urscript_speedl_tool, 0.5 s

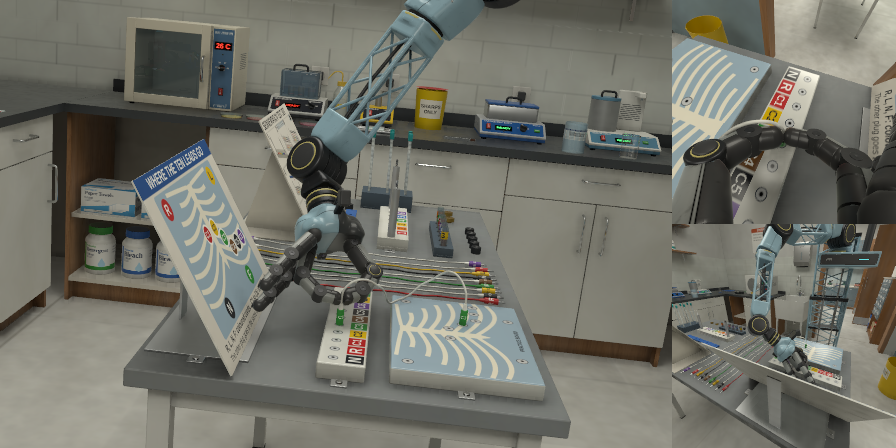R 48 432 1260, 21 63 -75, -96 0 -27, 0, tips 0 -13 159, 30 125 156, 0 9 161, -30 125 157. Camera 1298, 2 24 97, 100 -9 0

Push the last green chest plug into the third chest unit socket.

speedl(in_tool([-0.013, 0.000, 0.015, 0.00, 0.00, 0.00]), a=5)
rq_move(255)
set_thumb([0.000, 0.032, -0.024])
set_index([0.000, -0.014, 0.012])
set_middle([0.000, -0.049, -0.042])
set_ring([0.000, -0.017, 0.014])
